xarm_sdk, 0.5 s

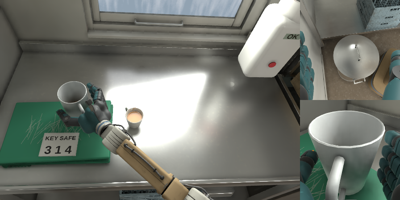R 872 -321 117, 96 -9 -26, -9 -100 0, 125, tips 0 -77 180, 43 73 184, 14 73 184, -14 73 184, -43 73 184. L 484 331 -5, 36 -68 -64, -84 -54 9, 156, tips 0 97 180, 43 -93 183, 14 -93 183, -14 -93 183, -43 -93 183. Camera 372 -117 851, 34 -47 -81, -74 -67 8
right.set_servo_cartesian([872.4, -321.0, 116.5, 179.8, -74.7, -4.9])
right.set_gripper_position(679)
right.move_thumb(0.0, -77.2, 180.3)
right.move_index(42.7, 73.5, 183.6)
right.move_middle(14.2, 73.5, 183.6)
right.move_ring(-14.2, 73.5, 183.6)
right.move_little(-42.7, 73.5, 183.6)
left.set_servo_cartesian([483.5, 331.3, -4.5, 171.7, -49.7, -50.8])
left.set_gripper_position(850)
left.move_thumb(0.0, 96.6, 180.2)
left.move_index(42.7, -93.4, 183.4)
left.move_middle(14.2, -93.4, 183.4)
left.move_ring(-14.2, -93.4, 183.4)
left.move_little(-42.7, -93.4, 183.4)

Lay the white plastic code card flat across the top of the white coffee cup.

right.set_servo_cartesian([808.7, -308.1, 157.9, 178.6, -73.9, -3.0])
right.set_gripper_position(683)
right.move_thumb(0.0, -77.0, 180.2)
right.move_index(42.7, 73.4, 183.5)
right.move_middle(14.2, 73.5, 183.4)
right.move_ring(-14.2, 73.5, 183.4)
right.move_little(-42.7, 73.5, 183.4)
left.set_servo_cartesian([483.3, 331.3, -4.4, 171.8, -49.5, -50.9])
